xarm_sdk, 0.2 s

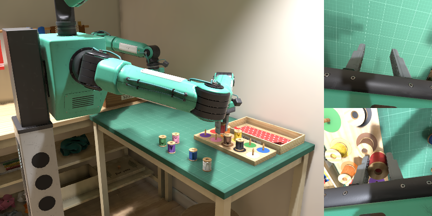R 569 -332 895, -1 -1 -100, -99 -11 1, 32. L 536 156 960, 2 -15 -99, -99 -12 0, 50. Base. Camera -277 -1254 1395, 49 81 -31, 85 -52 -2
right.set_servo_cartesian([569.4, -331.8, 895.4, 179.5, -0.4, -83.5])
right.set_gripper_position(251)
left.set_servo_cartesian([536.5, 156.1, 960.2, -180.0, -8.4, -83.2])
left.set_gripper_position(384)
base.move(0.0, 0.0, 0.0)

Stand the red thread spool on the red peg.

right.set_servo_cartesian([587.6, -302.7, 896.3, 179.6, -0.4, -83.5])
right.set_gripper_position(184)
base.move(-0.1, -0.1, 0.0)
